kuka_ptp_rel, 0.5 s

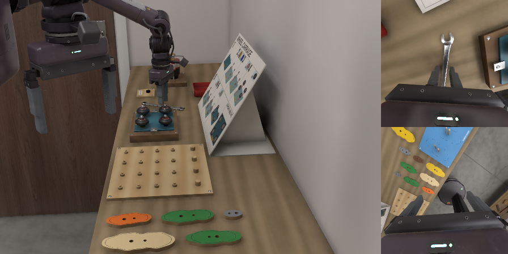R joints 158 54 -140 128 -77 33 -161, 373 -260 313, 0 0 -100, -74 -68 0, 110. L joints 86 72 -121 59 -58 16 -118, 408 622 23, 0 0 -100, -34 -94 0, 24. Torso joints 829. Base. Camera 589 -914 571, -5 92 -39, 100 4 -2

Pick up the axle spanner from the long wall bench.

L: PTP_REL {A1 -3.03, A2 -1.73, A3 -0.10, A4 -2.04, A5 2.62, A6 1.46, A7 0.87}
L: GRIP(0.4)
